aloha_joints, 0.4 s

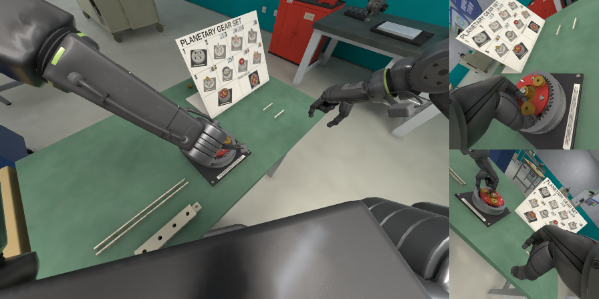R joints 125 106 -102 133 101 -74 -5, 352 -341 182, 1 0 -100, 82 58 1, 25, tips 12 13 105, 12 66 106, 5 36 62, -9 33 55, -18 33 50. L joints 128 2 -124 129 65 -60 129, 382 -38 84, 0 -1 -100, -99 10 0, 16, tips 13 -16 104, 13 -54 105, 5 -36 62, -8 -34 55, -18 -33 50. Torso joints 645. Base. Head -13 57. Camera 121 -17 482, 53 -12 -84, -22 -98 0
[2.237, 0.034, -2.159, 2.249, 1.142, -1.055, 2.244, 0.20, 0.013, -0.016, 0.104, 0.013, -0.054, 0.105, 0.005, -0.036, 0.062, -0.008, -0.034, 0.055, -0.018, -0.033, 0.050, 2.175, 1.843, -1.788, 2.316, 1.766, -1.295, -0.095, 0.31, 0.012, 0.013, 0.105, 0.012, 0.066, 0.106, 0.005, 0.036, 0.062, -0.009, 0.033, 0.055, -0.018, 0.033, 0.050, 0.645, 0.000, 0.000, 0.000, -0.218, 0.993]

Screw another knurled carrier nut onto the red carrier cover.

[2.193, 0.024, -2.112, 2.226, 1.207, -1.167, 2.283, 0.00, 0.013, -0.027, 0.103, 0.014, -0.044, 0.103, 0.005, -0.036, 0.060, -0.008, -0.034, 0.053, -0.017, -0.033, 0.048, 2.175, 1.845, -1.787, 2.319, 1.766, -1.296, -0.095, 0.31, 0.013, 0.013, 0.105, 0.012, 0.066, 0.106, 0.005, 0.037, 0.062, -0.009, 0.033, 0.055, -0.018, 0.033, 0.050, 0.645, 0.000, 0.000, 0.000, -0.215, 0.992]
